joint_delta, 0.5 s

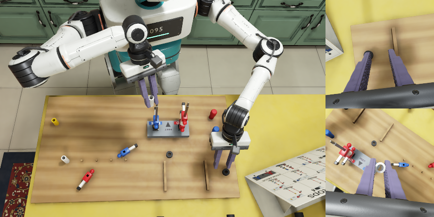R joints 119 35 -78 121 -78 97 79, 389 -94 319, 40 6 -91, 16 -99 1, 18. L joints 87 27 -87 79 -106 74 37, 626 116 108, 35 -11 -93, -28 -96 0, 38. Torso joints 294. Base. Camera 766 -221 1103, -39 18 -90, 32 95 5

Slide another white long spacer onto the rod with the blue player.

R496464484502486472528482 L500500500500500499500500 B500500500
